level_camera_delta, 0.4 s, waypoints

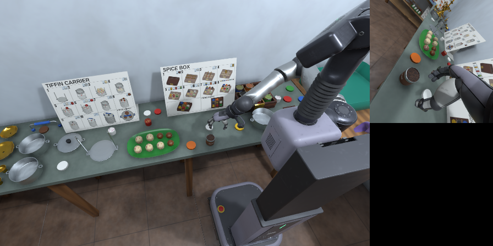R 150 815 620, 0 100 1, -98 0 18, 55, tips 13 6 104, 20 73 105, 5 73 105, -8 34 55. Base. Camera 916, -2 78 62, 100 2 0

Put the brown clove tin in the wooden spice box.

R465515469499495500501t500500500i500500500m500500500r500500500
